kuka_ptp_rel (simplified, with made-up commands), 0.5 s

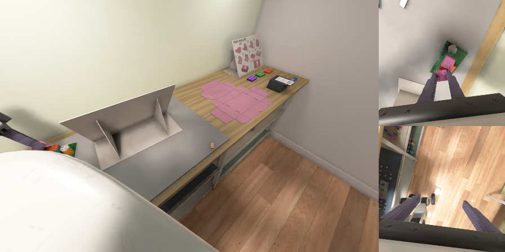R joints 115 79 -87 120 -71 111 -126, 330 -361 306, 0 0 -100, -16 -99 0, 128. L joints 79 121 -99 67 117 -74 -58, 111 742 119, 21 -11 -97, -2 99 -11, 31. Torso joints 394. Base. Head 30 46. Camera 140 40 564, 60 35 -72, 50 -87 0

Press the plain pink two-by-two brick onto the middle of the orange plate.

L: PTP_REL {A1 -4.01, A2 -3.20, A3 2.31, A4 1.50, A5 -6.13, A6 -1.16, A7 -5.77}
L: GRIP(0.2)
